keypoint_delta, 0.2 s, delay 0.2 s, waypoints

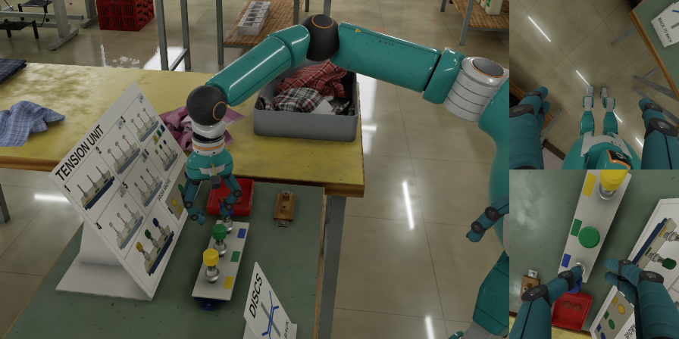R -83 631 868, 0 100 0, -96 0 -27, 31, tips 0 -26 146, 12 23 146, -12 23 147. L 350 450 516, 0 100 0, -63 0 77, 126, tips 0 75 145, 12 -74 147, -12 -74 147. Camera 734, 0 52 85, 100 0 0

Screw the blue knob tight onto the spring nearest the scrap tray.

R489500530496501500504501502t500504499i500500501m500500500 L500500501499500499500499500
